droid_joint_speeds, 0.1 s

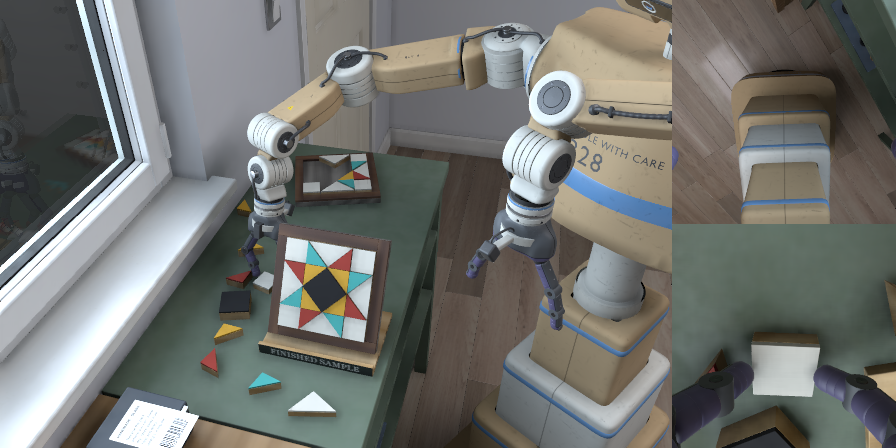R joints 73 57 -91 60 -59 3 -15, 448 -518 849, 20 6 -98, -30 95 0, 36, tips 0 -27 146, 0 26 147. L joints 122 -13 -106 82 -71 33 -84, 347 -11 1073, 0 0 -100, 0 -100 0, 126, tips 0 75 146, 0 -74 147. Torso joints 557. Base. Camera 985 342 1730, -52 -61 -60, -75 66 -3

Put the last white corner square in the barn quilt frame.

[0.00, 0.00, 0.00, 0.00, 0.00, 0.00, 0.00, 0.79, 0.000, 0.000, 0.000, 0.000, 0.000, 0.000, 0.00, 0.00, 0.00, 0.00, 0.00, 0.00, 0.00, 0.00, 0.000, 0.000, 0.000, 0.000, 0.000, 0.000, 0.000, 0.000, 0.000, 0.00]
